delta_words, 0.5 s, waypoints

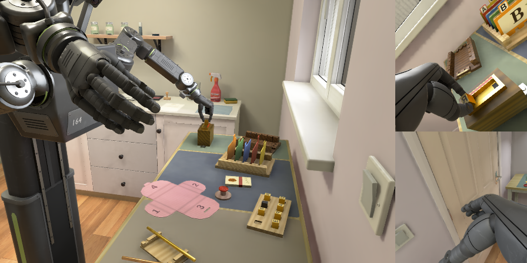R -59 88 362, 81 57 12, 16 -2 -99, 81, tips 13 -10 103, 18 89 104, 3 90 105, -11 90 102, -24 88 86. L 48 411 1322, 8 100 -1, -98 8 20, 6, tips 13 -25 104, 13 -51 106, 6 -38 54, -8 -35 49, -18 -35 44. Base. Camera 513, 0 34 94, 100 -1 0

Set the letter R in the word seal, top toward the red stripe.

R right 0 tipaway 0 L right 3 down 5 away 3 tipaway 1 tipleft 4 close 6t500492498i501507497m500500500r500501501l500500500 B500500500
